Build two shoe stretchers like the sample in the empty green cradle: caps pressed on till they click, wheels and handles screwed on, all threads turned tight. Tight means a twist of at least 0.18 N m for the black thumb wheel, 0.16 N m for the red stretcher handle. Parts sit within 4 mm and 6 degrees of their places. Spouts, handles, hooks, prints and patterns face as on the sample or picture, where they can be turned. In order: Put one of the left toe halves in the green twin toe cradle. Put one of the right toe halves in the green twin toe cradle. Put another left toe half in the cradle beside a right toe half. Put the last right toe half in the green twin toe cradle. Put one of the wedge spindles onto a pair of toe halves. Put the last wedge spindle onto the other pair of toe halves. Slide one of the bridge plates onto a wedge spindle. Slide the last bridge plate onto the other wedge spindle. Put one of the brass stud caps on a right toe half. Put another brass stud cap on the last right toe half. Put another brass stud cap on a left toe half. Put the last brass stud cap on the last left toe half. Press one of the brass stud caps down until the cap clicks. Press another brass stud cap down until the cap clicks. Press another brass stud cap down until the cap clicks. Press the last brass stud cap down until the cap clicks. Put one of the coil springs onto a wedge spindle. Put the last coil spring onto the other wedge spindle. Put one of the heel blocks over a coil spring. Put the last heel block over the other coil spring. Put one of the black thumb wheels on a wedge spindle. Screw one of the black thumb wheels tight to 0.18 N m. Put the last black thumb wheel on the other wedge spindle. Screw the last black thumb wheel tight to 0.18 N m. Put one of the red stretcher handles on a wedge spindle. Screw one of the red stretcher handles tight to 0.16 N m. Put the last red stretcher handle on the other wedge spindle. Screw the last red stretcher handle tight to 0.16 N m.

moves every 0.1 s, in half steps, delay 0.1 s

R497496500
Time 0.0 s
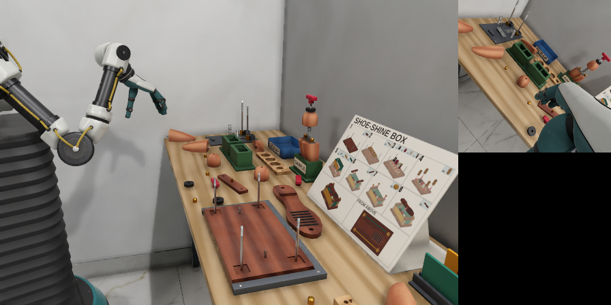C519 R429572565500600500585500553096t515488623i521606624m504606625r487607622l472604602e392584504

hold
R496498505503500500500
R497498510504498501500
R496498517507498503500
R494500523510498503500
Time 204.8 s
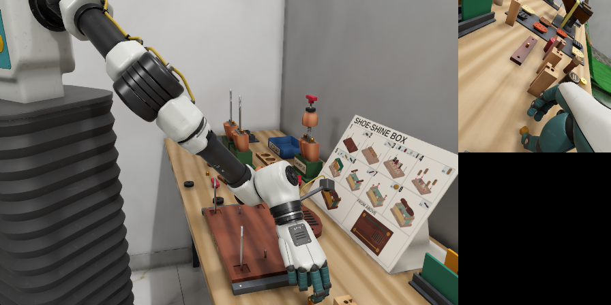C519 R543627407513599504525500403026t515526625i523568625m507567626r490540566l479539560e463531424

R498516503
R498504503
hold
hold
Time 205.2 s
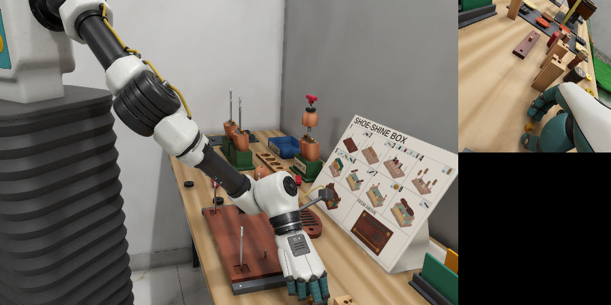C519 R543631407513599504525500403026t515526625i523568625m507567626r490540566l479539560e462535426

Rt500507499i500496500m500494499
hold
Rt500506500i500495500m500494500
Rt500503500i500495500m500495500
Rt500503500i500495500m500495500
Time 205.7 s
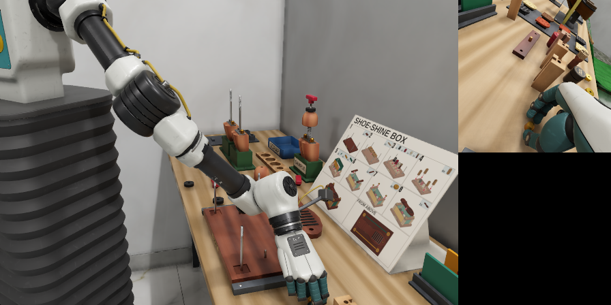C519 R543631407513599504525500403014t515533624i523563625m507561625r490540566l479539560e462535426

Rt500504500i500495500m500495500
Ri500495500m500495500
Rt500499500i500495500m499500500
Rt500504499i500499500m499498499
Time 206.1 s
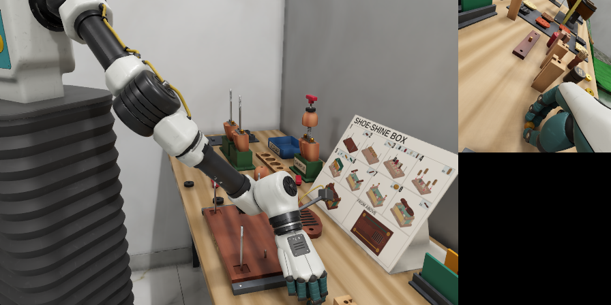C519 R543631407513599504525500403008t515534625i524558626m507556626r490540566l479539560e462535426

Rt500509497i499498499m499497498r500500498l500501498
R499494502t501511497i499498498m500496498r500500497l501500497
R499486502t501508497r500500497l501500497
R499476502t501508498i499495498m500496498r500500497l501501497
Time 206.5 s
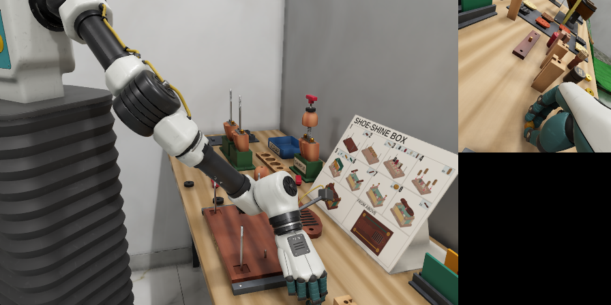C519 R543631407513599504525500403006t515536624i523558626m506556625r490540564l479539558e462535426

R499462502r500500497l501500497
R498452503r500500497l500500498
R498456503m500496499r500500497l500500498
R498468503
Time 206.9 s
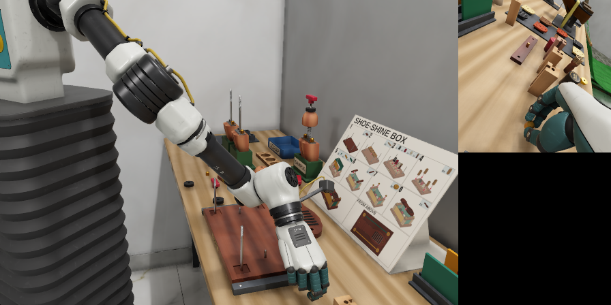C519 R543623407514599504525500403006t515536624i523558625m506556625r490540560l479539554e466522420

R498482503r500501498l500501498
hold
hold
R493492509496496502500m500496498r499501498l500501499
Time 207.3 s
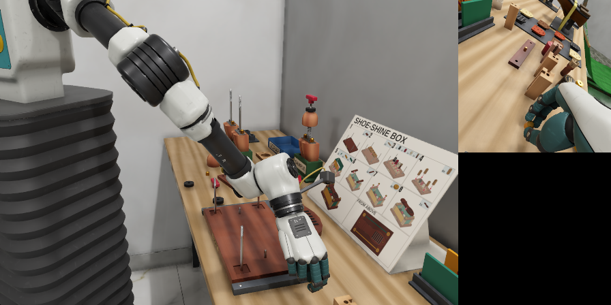C519 R543621407513599504525500403006t515536624i523558625m506555626r490541558l479540552e468519420

R485490522493492505500
R473484540491488508500
R459480557487484513500t501509497r500502499l500501499
R448476574482476519500
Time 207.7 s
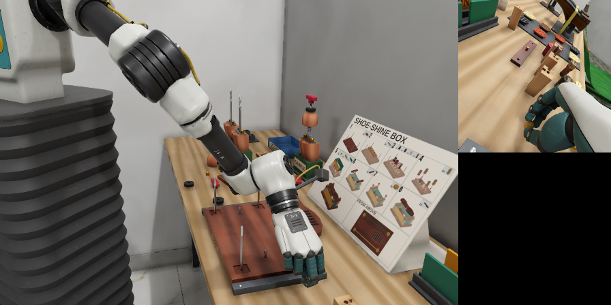C519 R539619412509600499532497405006t515535624i523558625m506555625r490542557l478541551e470514419

R445474584481472523500t501510497m500495498
R442472592482470526500t501511496i499494498
R441470593482468529500
R445468594484466533500m499494497
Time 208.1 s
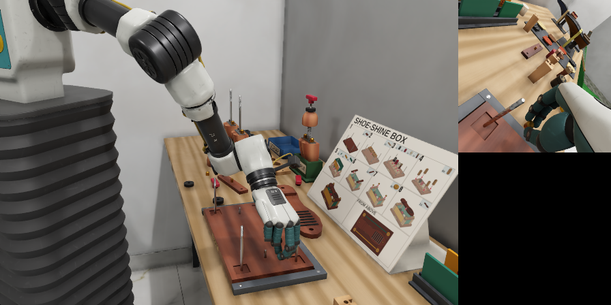C519 R526615430494599486552491415006t516536624i524558625m507555626r490543556l478542551e474509422

R449466592486464537500t501511497
R454464596489460542500
R458464597495458547500
R465464595501456550500
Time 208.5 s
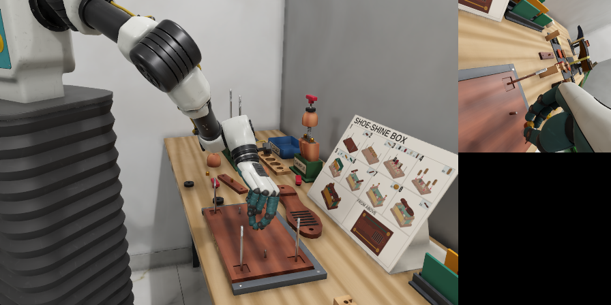C519 R515608449473592472574502433005t516536624i524558625m506555625r490543556l478542551e472517423

R472464593508454550500
R478464592514454550500
R482462590518454548500
R482462593525454543500
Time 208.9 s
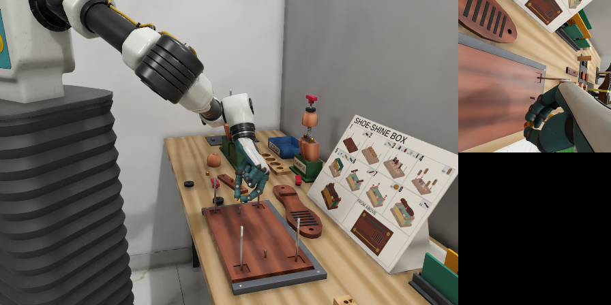C519 R508600468452580464586535462005t516536624i524558625m506555625r490543556l478542551e475521428

R481460595530454539500
R477462599534452535500
R473464604537450530500
R469470603538448523500
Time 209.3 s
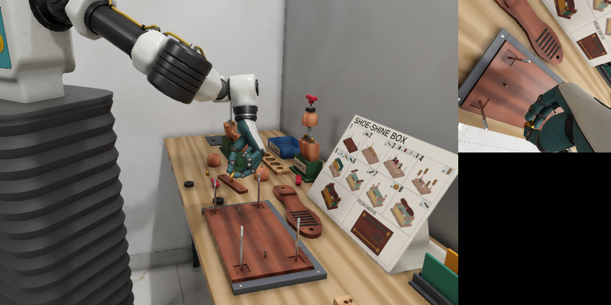C519 R503592489444573462578562504005t516536624i524558625m506555625r490543556l478542551e477525434

R467476599536446516500
R465484595534444512500
R466490588534442509500
R467496576532440508500
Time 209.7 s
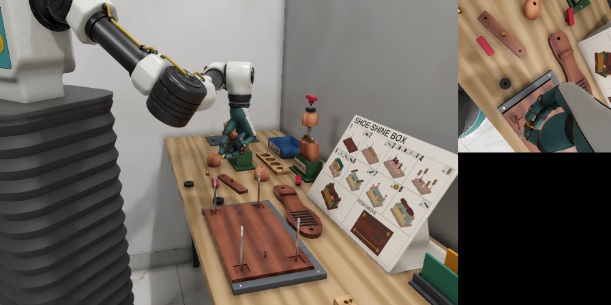C519 R498588507449576460562565544005t516536624i524558625m506555625r490543556l478542551e473537441

R469502565531438507500
R469508557530436504500
R472512552529438502500
R475514544529438502500
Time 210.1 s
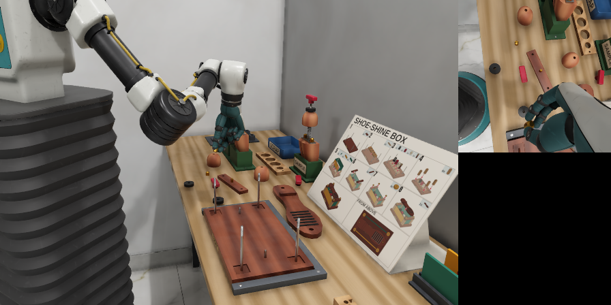C519 R491589523467585459526551582005t516536624i524558625m506555625r490543556l478542551e465551453

R477518538529436502500
R478520531530438501500
R480518528530440501500
R484516520526448500500
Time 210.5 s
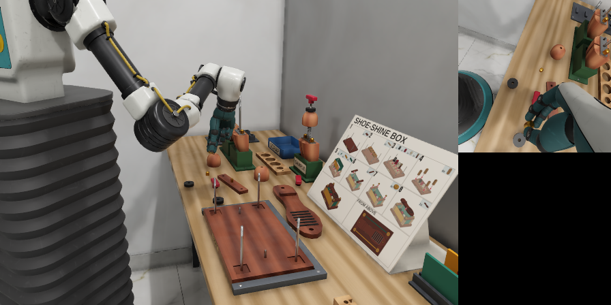C519 R487593530481592464488534593005t516536624i524558625m506555625r490543556l478542551e462555457

R486514517521456499500
R488510511516470500500
R494504508510482500500
hold
